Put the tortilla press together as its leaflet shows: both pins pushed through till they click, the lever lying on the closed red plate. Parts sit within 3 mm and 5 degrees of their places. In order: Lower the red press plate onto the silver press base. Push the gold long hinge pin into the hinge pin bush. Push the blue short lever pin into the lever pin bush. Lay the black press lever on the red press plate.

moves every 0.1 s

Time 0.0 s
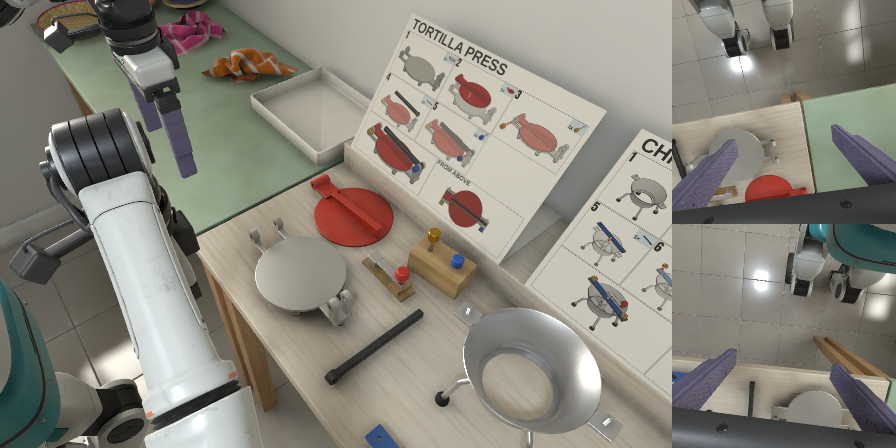C548 R457627323500600500441500581128e485594263 L436620399500600500441500581128e372572432

hold
B501500495
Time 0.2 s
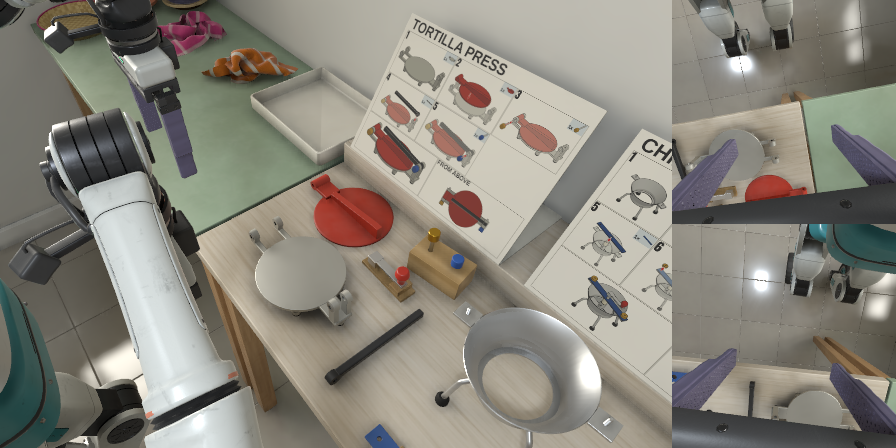C548 R457627323500600500441500581128e485594263 L436620398500600500441500581128e372572432

B504500483
B508500467
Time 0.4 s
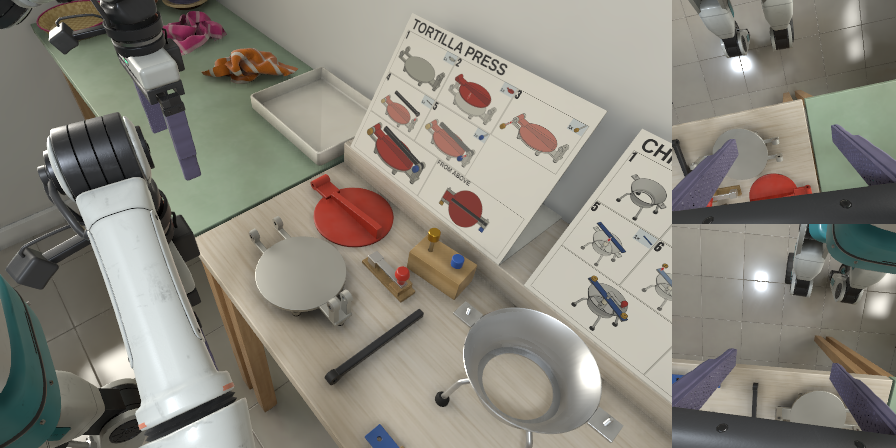C548 R458627321500600500444500583128e484594260 L440620397500600500444500583128e375572432

L502500499 B512499453
R501500499 B515499442
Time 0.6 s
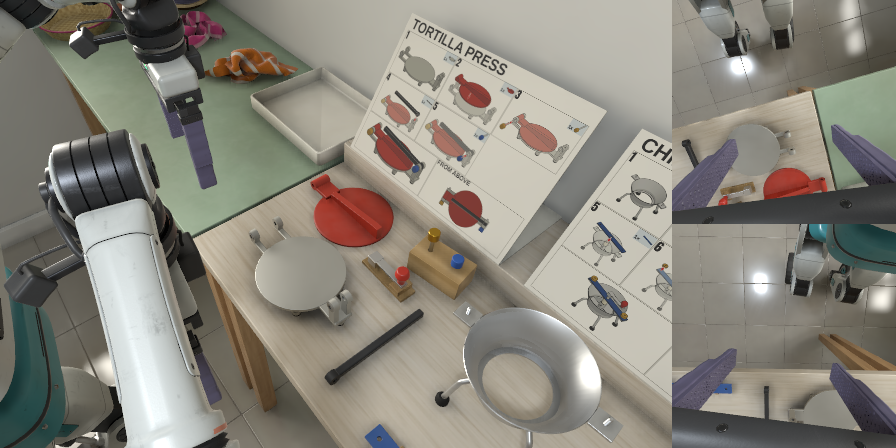C548 R460627315500600500451500587128e482594254 L449620392500600500450500587128e385572432

B517499434
R500500499 B518499431
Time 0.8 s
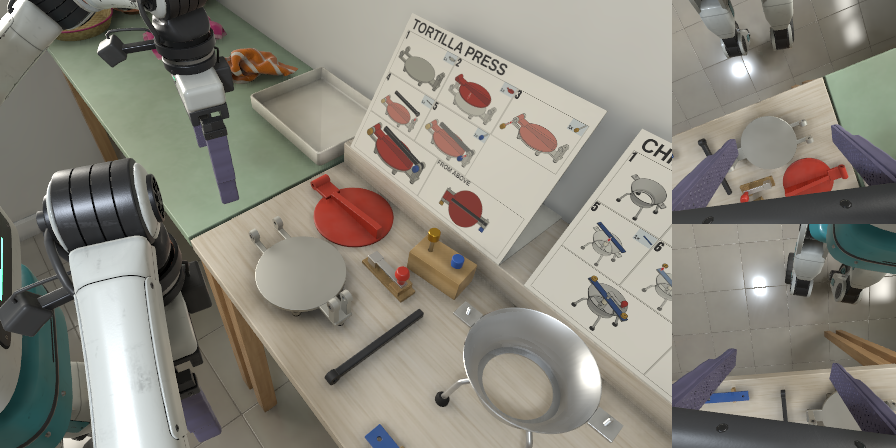C548 R463627307500600500460500592128e479594244 L460620385500600500460500592128e400572432

B517499433
B515499439
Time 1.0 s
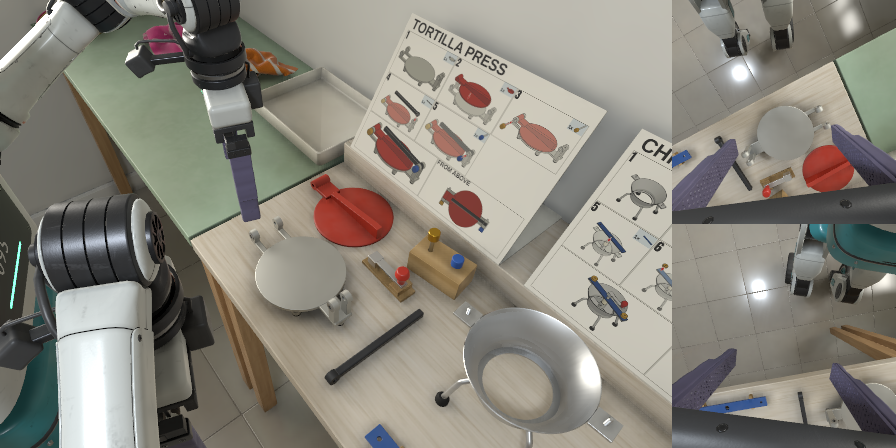C548 R465627299500600500470500595128e474594234 L469620377500600500469500595128e415572429

B512499449
B509500463
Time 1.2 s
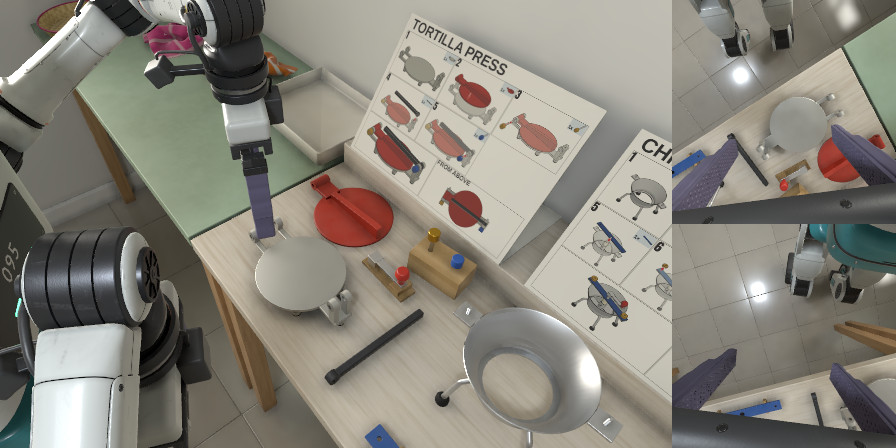C548 R466627293500600500477500597128e469594227 L476620370500600500476500597128e427572426

R500500501 B506500478
L499500501
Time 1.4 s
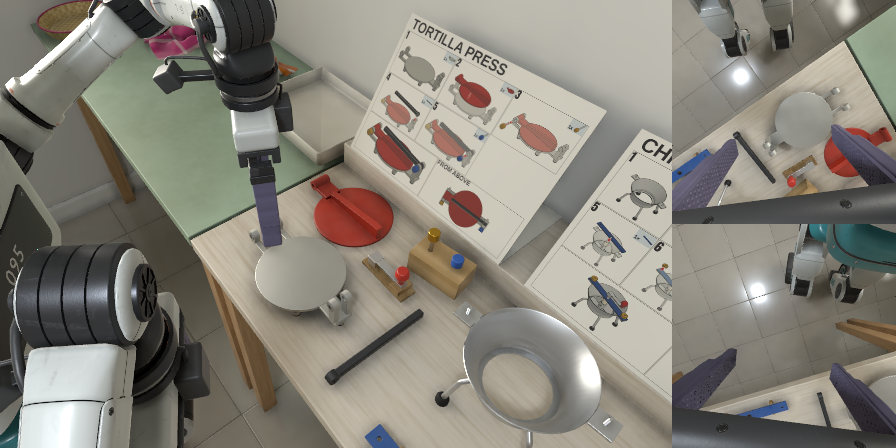C548 R466627291500600500479500598128e467594224 L478620368500600500479500598128e432572425

R500500501 L499500501
hold
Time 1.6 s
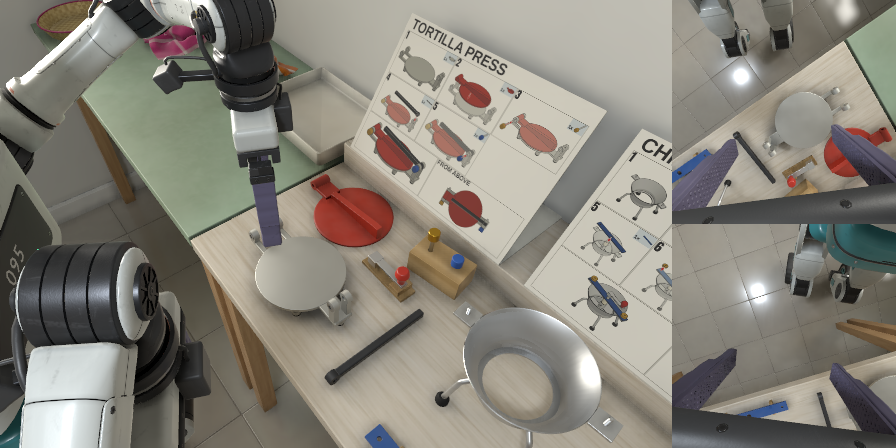C548 R466627291500600500479500598128e467594224 L477620368500600500479500598128e432572425

hold
hold
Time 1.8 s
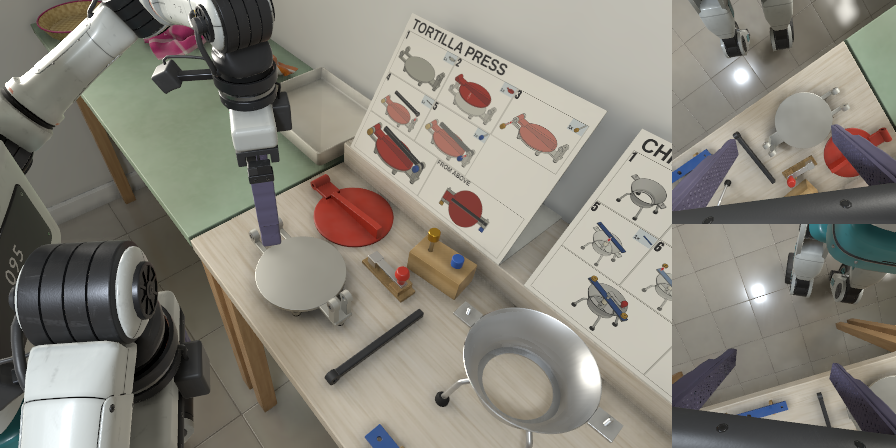C548 R466627291500600500479500598128e467594224 L477620368500600500479500598128e432572425

R511504513503497495483e500496501 L504505505498491499488
R522508528507494491463e499490502 L508511512495480497466
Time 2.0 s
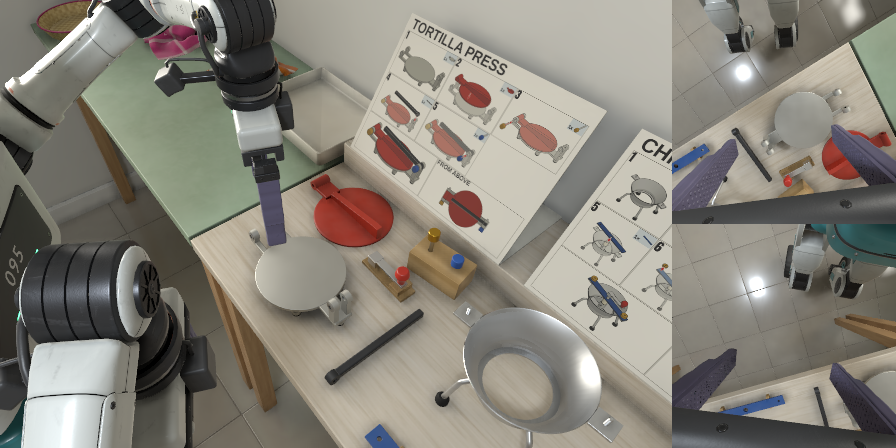C548 R469629295504600503476498597128e467593224 L479621369502600498469503595128e432573426

R532512541509493488500e501488507 L513519522492471497500
R539514549509493486460e508494516 L517525529491466497460
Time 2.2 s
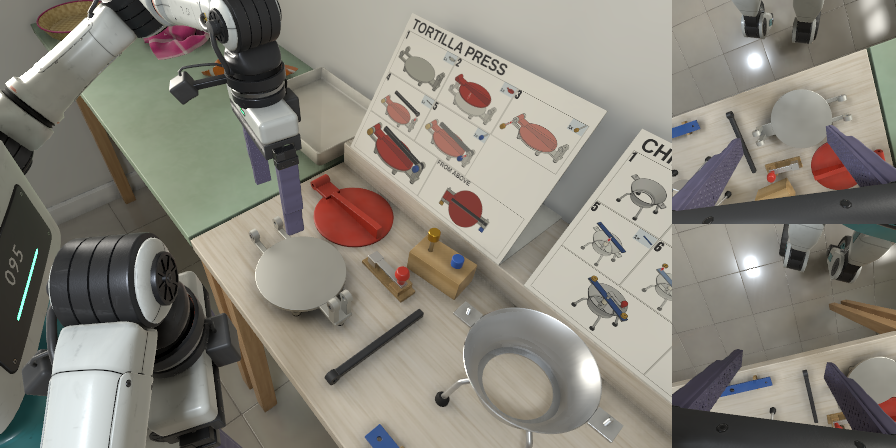C548 R474631302510599509472495596112e467591226 L481625373504600494454508588114e429575431

R543515552509493486463e513503522 L520530534490464498460
R543515553508493487470 L523534538489463498461
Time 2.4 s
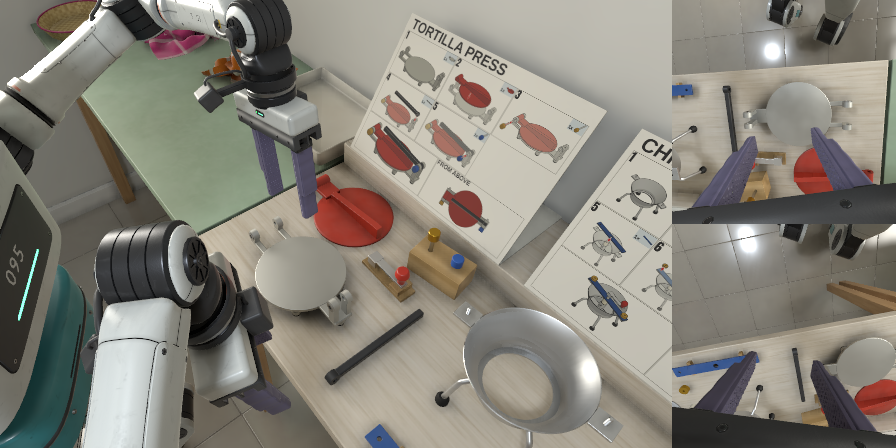C548 R485635316522596517465491593065e470591231 L486633383510599486427516566064e425580438

R542515553507494487500 L524535541488465499500
R542515554507494487486 L524535542488467500488
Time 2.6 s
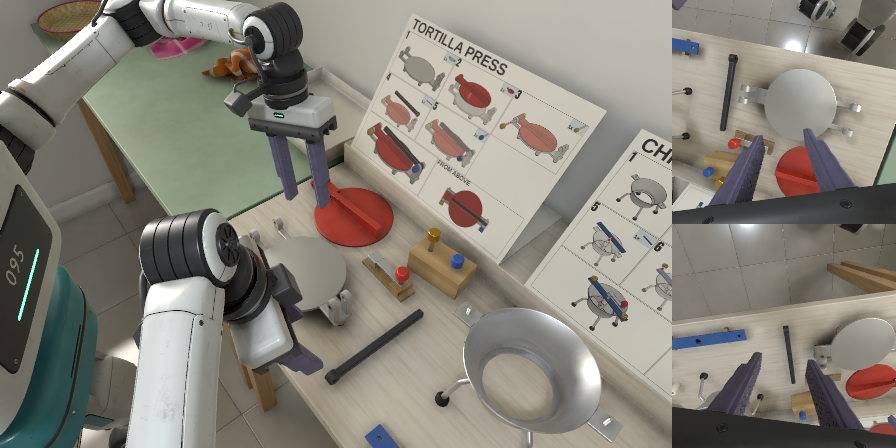C548 R494638328529593522460491591051e474593238 L491641392514597480412522543044e420586444

R542515554507494488500 L524536542487467501500
R542515553507495488496 L524536541487467502500
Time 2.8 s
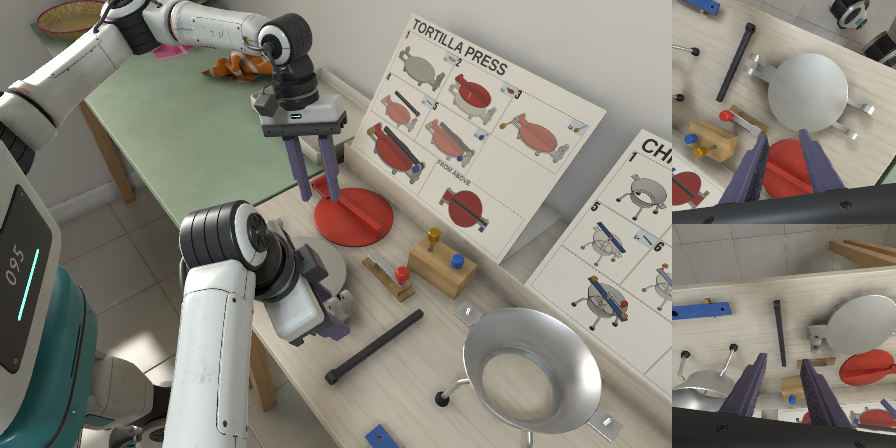C548 R503641339535589528455490589042e477596245 L497649401519595475404523517042e417592448

R542515553506495487500 L523535541486467503500e489520511
R542514552506495487500 L523534540484467504500e492518508
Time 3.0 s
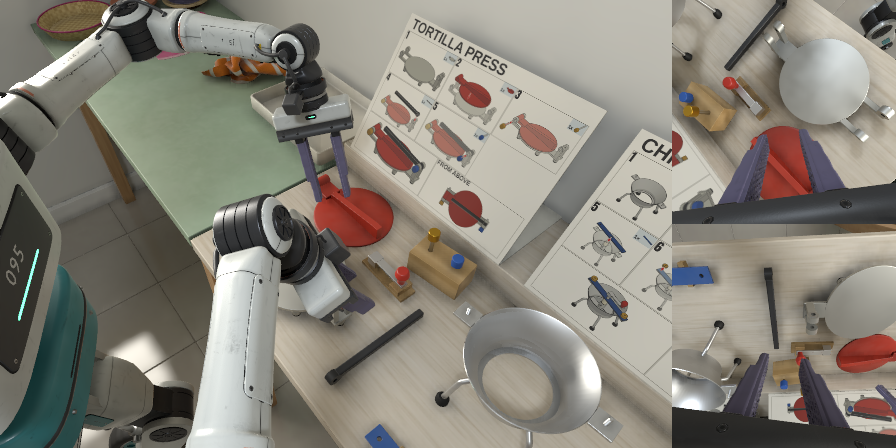C548 R512645351542585533451491587042e479598253 L502656410523592469403521490042e414596450

R542514552506495487500 L522531537483467505500
R542514553506495486500 L520528532483467506500
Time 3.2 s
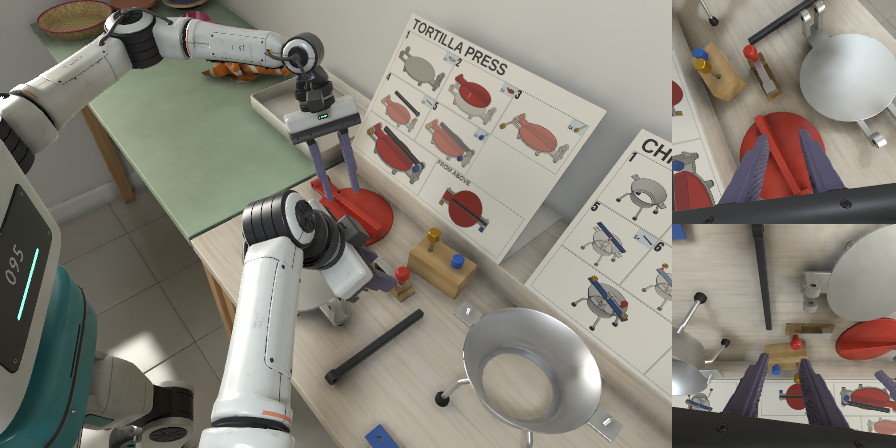C548 R519647359547581536448492585042e480601260 L505662416526590465406516470042e413600452

R542514553507494484500 L515524525485472506500
R541513551507494482500 L510522517488479505500
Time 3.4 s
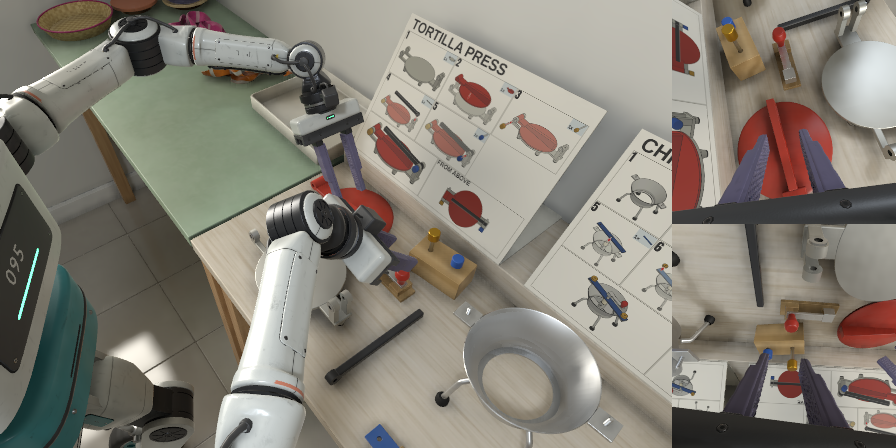C548 R530651374555571544443495582042e480605269 L509669423531586459417504445042e413604452

R537514544506495483500 L506519508493487503500
R531514536505496486500 L503515502
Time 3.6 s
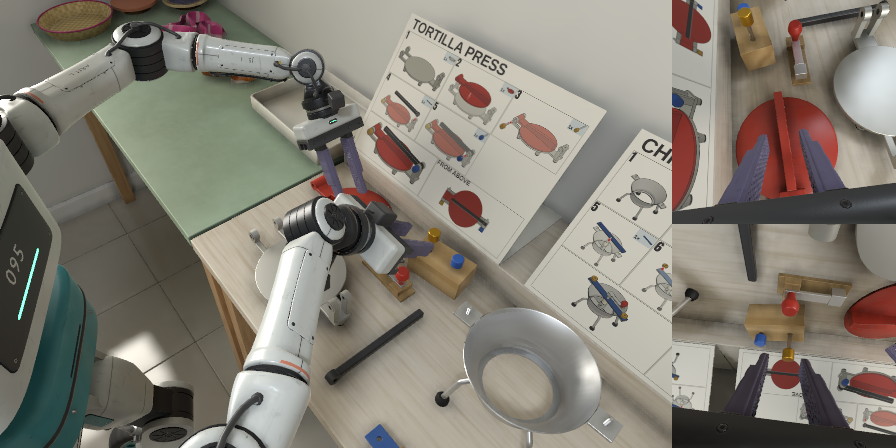C548 R538654383561563548440498580042e480609276 L510673425532585458421500439042e413607452

R522513524504497491500 L500508500500499500500
R513512513 L500502500
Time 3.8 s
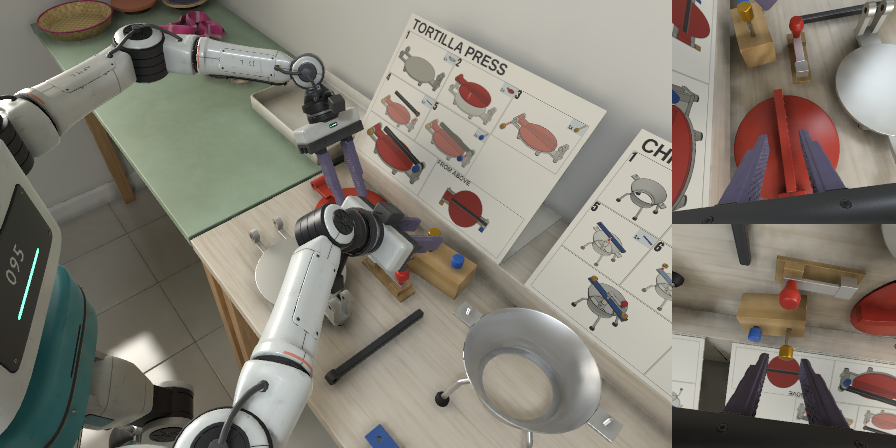C548 R542657388563559550438500578042e479612281 L510674425532585458421500438042e413608452

R506507506501500498500
L500500500
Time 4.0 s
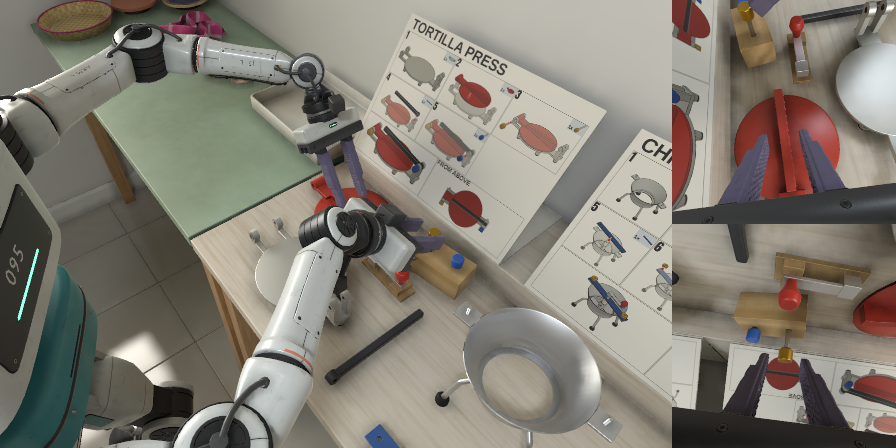C548 R543658388564558551438500578042e478614282 L510674425533585458421500438042e413608452

hold
R501500499
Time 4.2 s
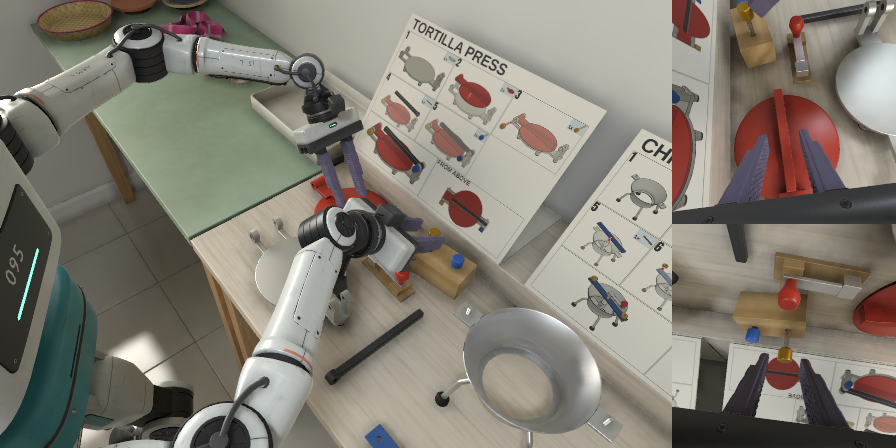C548 R542658389564557551438500579042e478614282 L510674425533585458421500438042e413608452

L500501500
R503502502 L500504500
